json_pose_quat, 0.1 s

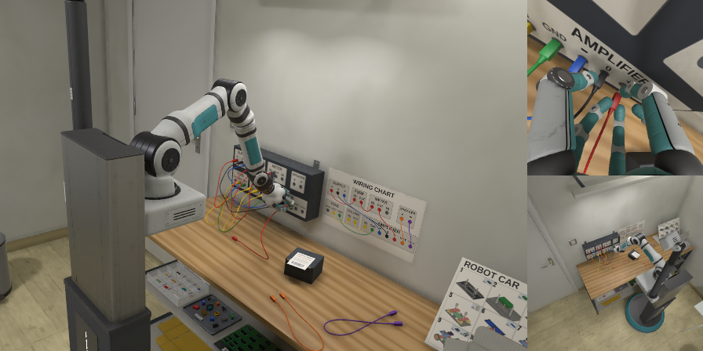R 776 115 928, 70 -2 -71, -24 -94 -22, 52, tips 0 -53 146, 24 -8 147, 22 30 147, 0 12 145, -7 -10 145. Base. Camera -550 -998 1688, 68 65 -34, 71 -70 9
{"arm": {"position": [0.776, 0.115, 0.928], "rotation": [0.056, -0.912, 0.157, -0.376], "gripper": 0.052, "thumb": [0.000, -0.053, 0.146], "index": [0.024, -0.008, 0.147], "middle": [0.022, 0.030, 0.147], "ring": [0.000, 0.012, 0.145], "little": [-0.007, -0.010, 0.145]}, "base": [0.000, 0.000, 0.000]}

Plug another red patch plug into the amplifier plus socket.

{"arm": {"position": [0.779, 0.115, 0.928], "gripper": 0.036, "index": [0.023, -0.008, 0.147], "middle": [0.021, 0.030, 0.147], "ring": [-0.003, 0.000, 0.141], "little": [-0.003, 0.002, 0.141]}}
